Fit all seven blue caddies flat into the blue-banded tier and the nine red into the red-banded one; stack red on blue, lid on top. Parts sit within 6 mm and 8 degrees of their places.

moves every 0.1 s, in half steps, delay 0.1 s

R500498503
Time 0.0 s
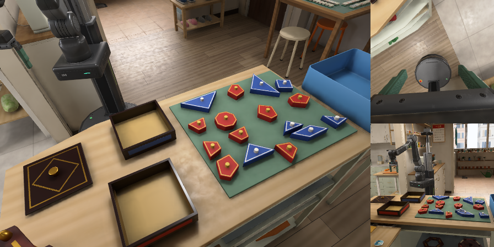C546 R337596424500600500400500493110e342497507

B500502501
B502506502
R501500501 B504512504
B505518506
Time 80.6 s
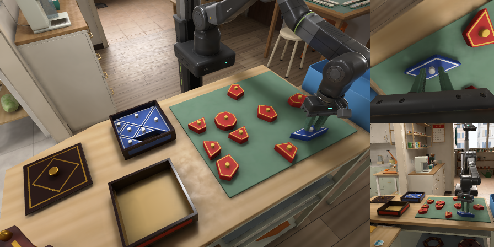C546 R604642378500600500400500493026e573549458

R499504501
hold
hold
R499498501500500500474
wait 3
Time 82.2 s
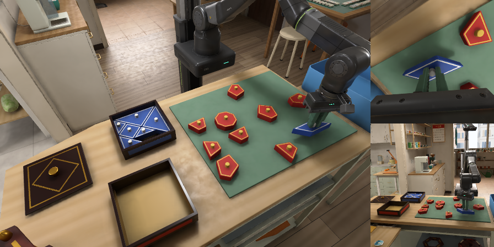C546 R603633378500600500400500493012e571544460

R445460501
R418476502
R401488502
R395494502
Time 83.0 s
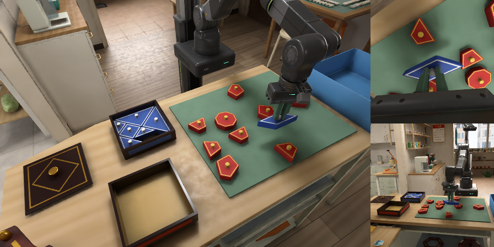C546 R566626378500600500400500493012e550530462

R395498502
R395498502
R394498503
R395496502
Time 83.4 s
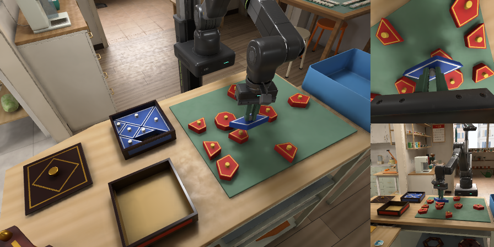C546 R543626378500600500400500493012e539527461

R395496502
R395498502
R394498503
R395498504
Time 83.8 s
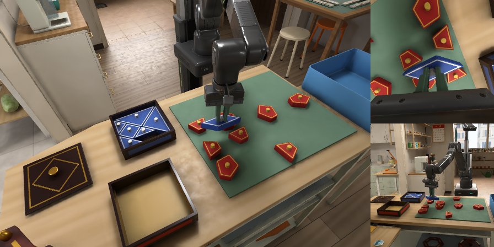C546 R519626378500600500400500493012e528527460

R397498503
R397498503500498500500
R397498503
R395498502
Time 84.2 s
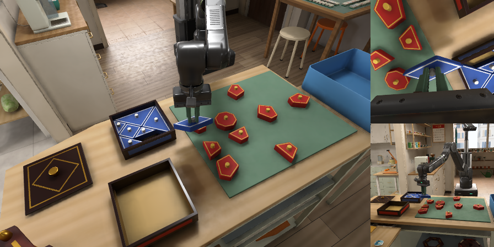C546 R496626378500600500400501492012e516528459

R395502502
R400506503
R414510503
R432514502
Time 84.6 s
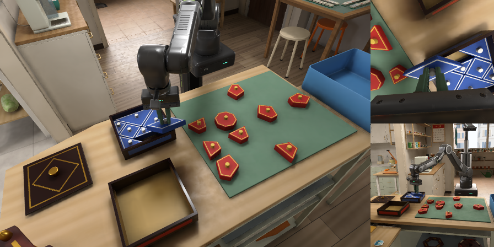C546 R473627378501600500400501492012e505533456

R458512502
R477506503
R491500503
hold
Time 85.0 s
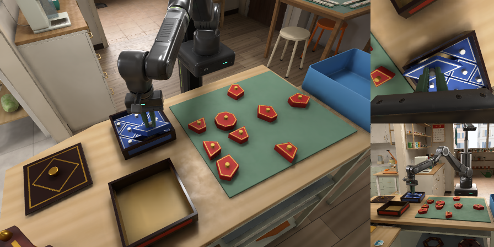C546 R464630378500600500400500492012e501536455

hold
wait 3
R504498504
hold
hold
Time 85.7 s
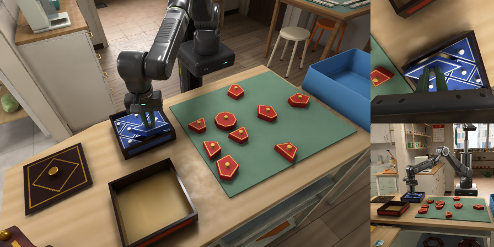C546 R465630378500600500400500492012e502536455

hold
R500498503
R500502503499500501500
R500508503
R501508501
